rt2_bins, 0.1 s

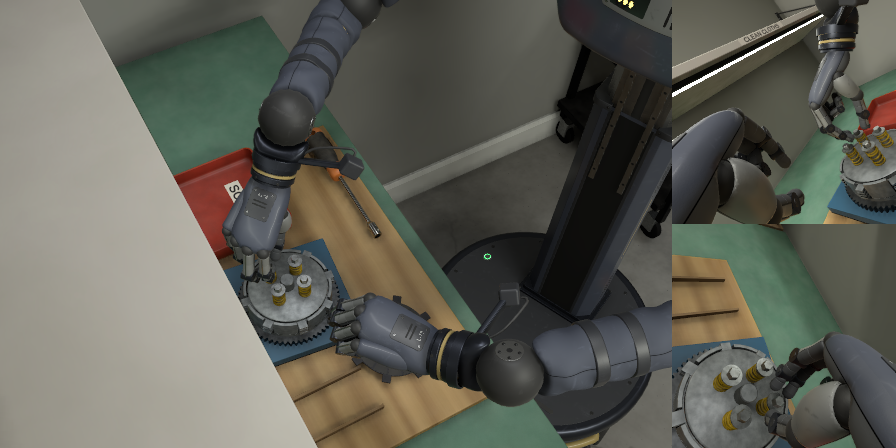R 570 -263 115, -1 -1 -100, 97 24 -1, 18, tips 15 31 124, 24 63 125, 6 63 125, -10 40 66, -22 40 59. L 612 -91 181, 15 -60 -79, -19 76 -62, 13, tips 15 -27 124, 15 -66 125, 7 -43 74, -10 -40 66, -21 -39 60. Base. Camera 999 203 1117, -44 -36 -82, -63 78 0

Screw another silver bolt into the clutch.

0 128 127 128 129 129 165 207 128 128 128 128 128 128 128 128 128 128 128 128 128 128 128 128 128 128 128 128 128 221 128 128 128 128 128 128 128 128 128 128 128 128 128 128 128 128 128 128
